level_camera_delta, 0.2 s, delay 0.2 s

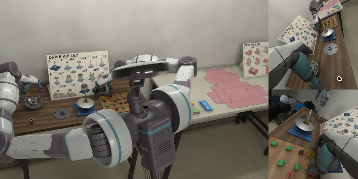R -48 1295 1671, 0 100 -6, -97 -2 -23, 23, tips 24 27 133, 25 88 136, 9 54 93. L -460 1173 1435, 0 100 0, -61 0 -79, 119, tips 21 14 152, 30 -130 153, 6 -130 155. Camera 1326, 8 59 81, 99 -13 0

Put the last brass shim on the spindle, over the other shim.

R501513492500500500499t500500500i500500500m500500499 L500500500t500499500i500500500m500500500
